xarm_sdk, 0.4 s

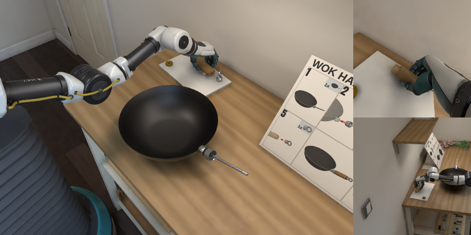R 749 -342 34, 17 -2 -99, 94 -31 17, 29, tips 16 24 124, 21 68 126, 4 68 126, -13 68 122, -28 63 109. Base. Camera -39 -821 732, 53 42 -74, 59 -81 -3
arm.set_servo_cartesian([748.7, -342.4, 33.6, 170.3, -1.8, 72.0])
arm.set_gripper_position(258)
arm.move_thumb(15.7, 23.8, 124.2)
arm.move_index(21.3, 67.8, 125.7)
arm.move_middle(3.8, 67.9, 125.7)
arm.move_ring(-12.8, 68.3, 121.6)
arm.move_little(-27.6, 63.4, 109.1)
base.move(0.0, 0.0, 0.0)

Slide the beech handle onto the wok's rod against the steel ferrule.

arm.set_servo_cartesian([748.0, -341.9, 59.5, 170.3, -1.9, 71.9])
arm.set_gripper_position(124)
arm.move_thumb(16.8, 49.1, 116.1)
arm.move_index(20.9, 53.0, 120.9)
arm.move_middle(4.7, 60.0, 122.7)
arm.move_ring(-12.0, 65.4, 120.6)
arm.move_little(-27.1, 62.2, 108.7)
base.move(0.1, 0.1, 0.0)
